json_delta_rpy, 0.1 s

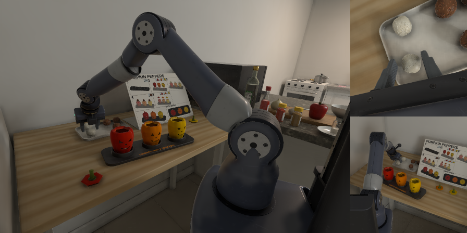R 725 -117 904, 43 -30 -85, -56 -83 1, 49. Base. Camera 116 431 1237, 32 -89 -33, -93 -35 5

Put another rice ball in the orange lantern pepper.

{"arm": {"grip": 0.25}}
